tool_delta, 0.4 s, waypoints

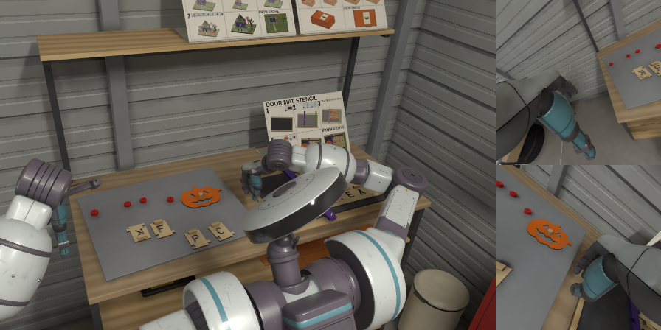R 67 937 1318, 1 100 1, -51 0 86, 22, tips 21 37 154, 30 79 155, 5 79 155. L -430 718 795, -1 100 -1, 66 0 -75, 119, tips 21 14 152, 30 -130 154, 6 -130 154. Base. Camera 1021, 3 53 85, 100 -6 0

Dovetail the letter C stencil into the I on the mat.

R662467506500500494499t500500500i500500500m500500500 L500500500500500500500 B500500500
